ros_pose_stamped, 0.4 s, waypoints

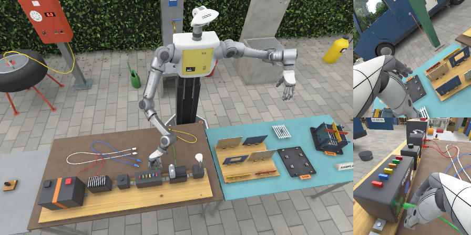R 701 -369 854, 52 7 -85, -4 -99 -10, 1, tips 18 39 121, 19 62 123, 7 49 67, -11 47 60. L 441 511 1243, 0 0 -100, -100 0 0, 104, tips 9 10 133, 25 -112 135, 6 -113 135, -11 -113 131. Base. Camera 1230 -308 2114, -61 9 -79, 14 99 1
right_pose: {position: {x: 0.7012, y: -0.3694, z: 0.8543}, orientation: {x: -0.961, y: 0.032, z: -0.270, w: 0.045}}
right_gripper: {position: 0.0006}
right_thumb: {thumb_x: 0.0178, thumb_y: 0.0389, thumb_z: 0.1214}
right_index: {index_x: 0.0189, index_y: 0.0622, index_z: 0.1230}
right_middle: {middle_x: 0.0070, middle_y: 0.0492, middle_z: 0.0667}
right_ring: {ring_x: -0.0110, ring_y: 0.0466, ring_z: 0.0600}
left_pose: {position: {x: 0.4410, y: 0.5108, z: 1.2431}, orientation: {x: 0.707, y: -0.707, z: 0.000, w: 0.001}}
left_gripper: {position: 0.1037}
left_thumb: {thumb_x: 0.0088, thumb_y: 0.0099, thumb_z: 0.1331}
left_index: {index_x: 0.0249, index_y: -0.1125, index_z: 0.1348}
left_middle: {middle_x: 0.0065, middle_y: -0.1126, middle_z: 0.1353}
left_ring: {ring_x: -0.0114, ring_y: -0.1133, ring_z: 0.1313}
base: {forward: 0.0000, left: 0.0000, turn_left: 0.000}

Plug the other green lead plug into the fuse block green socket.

right_pose: {position: {x: 0.7110, y: -0.3689, z: 0.8544}, orientation: {x: -0.961, y: 0.031, z: -0.270, w: 0.045}}
right_gripper: {position: 0.0000}
right_thumb: {thumb_x: 0.0198, thumb_y: 0.0559, thumb_z: 0.1147}
right_index: {index_x: 0.0219, index_y: 0.0467, index_z: 0.1149}
right_middle: {middle_x: 0.0070, middle_y: 0.0492, middle_z: 0.0677}
left_pose: {position: {x: 0.4402, y: 0.5108, z: 1.2433}, orientation: {x: 0.707, y: -0.707, z: 0.000, w: 0.001}}
base: {forward: 0.0001, left: 0.0000, turn_left: 0.000}
